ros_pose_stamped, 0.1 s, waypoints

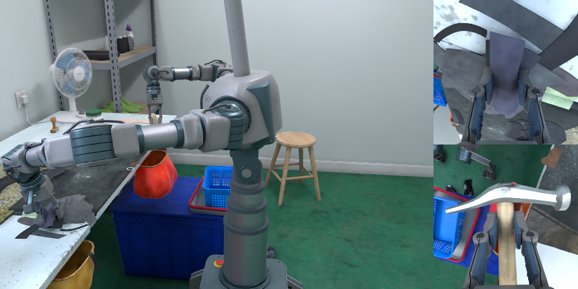R 417 -328 877, -12 32 -94, 94 35 0, 20. L 578 255 765, -12 -31 -94, 95 24 -20, 29. Base. Camera -48 1206 1374, 12 -93 -35, -99 -13 0
right_pose: {position: {x: 0.4166, y: -0.3276, z: 0.8768}, orientation: {x: -0.560, y: -0.810, z: -0.100, w: 0.141}}
right_gripper: {position: 0.0205}
left_pose: {position: {x: 0.5781, y: 0.2551, z: 0.7647}, orientation: {x: 0.595, y: 0.786, z: -0.162, w: 0.044}}
left_gripper: {position: 0.0292}
base: {forward: 0.0000, left: 0.0000, turn_left: 0.000}

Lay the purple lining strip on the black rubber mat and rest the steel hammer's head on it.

right_pose: {position: {x: 0.4166, y: -0.3274, z: 0.8786}, orientation: {x: -0.559, y: -0.811, z: -0.101, w: 0.140}}
right_gripper: {position: 0.0000}
left_pose: {position: {x: 0.5817, y: 0.2675, z: 0.7998}, orientation: {x: 0.594, y: 0.787, z: -0.164, w: 0.045}}
left_gripper: {position: 0.0287}
